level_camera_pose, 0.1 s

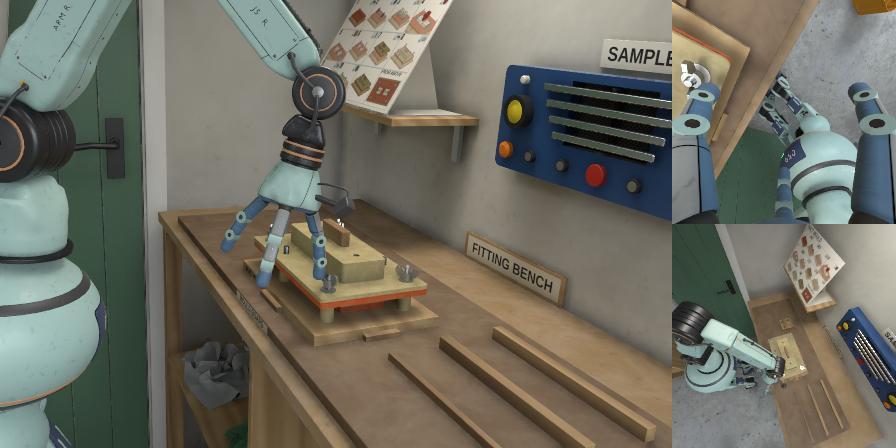R -75 333 894, -23 97 -12, -85 -26 -45, 142, tips 0 -82 147, 71 41 147, -71 41 147. Base. Camera 475, 2 29 96, 100 -6 0
R481583474477597488415474455142t500500500i500500500m500500500 B500500500

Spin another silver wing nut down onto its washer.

R481585473476596488415473455142m501499500
